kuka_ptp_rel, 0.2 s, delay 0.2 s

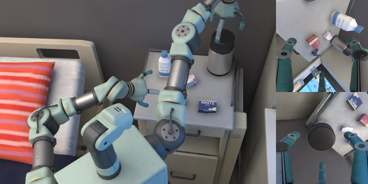R joints 109 42 62 39 38 142 -16, 339 -744 1223, 0 0 -100, 54 84 0, 130, tips 0 -73 147, 63 37 147, -63 37 147. L joints 80 -16 -83 93 -133 61 66, 328 -368 1108, 0 -77 -64, 87 -32 38, 142, tips 0 82 147, 71 -41 147, -71 -41 147. Torso joints 449. Camera -384 81 2194, 54 -28 -79, -56 -82 -9

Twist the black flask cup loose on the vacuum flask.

R: PTP_REL {A1 -4.09, A2 -0.79, A3 1.76, A4 3.46, A5 2.72, A6 -1.92, A7 -0.38}
R: GRIP(120.1)
R: SET_thumb({thumb_x 0.0, thumb_y 1.9, thumb_z 0.0})
R: SET_index({index_x -1.5, index_y -0.9, index_z 0.1})
R: SET_middle({middle_x 1.5, middle_y -0.9, middle_z 0.1})
